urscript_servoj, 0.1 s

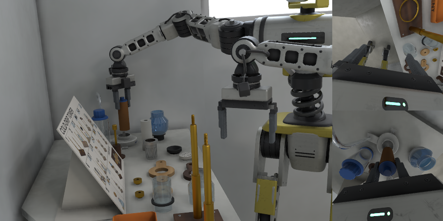R joints 74 129 -106 68 111 -68 -136, -23 -721 929, 0 0 -100, -94 35 0, 41. L joints 83 1 -82 85 82 -98 84, 396 -77 988, 0 0 -100, 0 -100 0, 110. Torso joints 442. Base. Camera 1346 216 1307, -85 -46 -24, -46 89 -6
servoj([1.2883, 2.2449, -1.8452, 1.1899, 1.9415, -1.1893, -2.3703]) # right
rq_move(159) # right
servoj([1.4437, 0.0091, -1.4236, 1.4908, 1.4319, -1.7056, 1.4643]) # left
rq_move(0) # left
set_torso([0.442])
set_base([0.000, 0.000, 0.0000])

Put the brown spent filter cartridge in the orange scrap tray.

servoj([1.2103, 2.3050, -1.7675, 1.4166, 1.9086, -1.1615, -2.2029]) # right
rq_move(183) # right
set_base([0.000, 0.000, -0.0001])
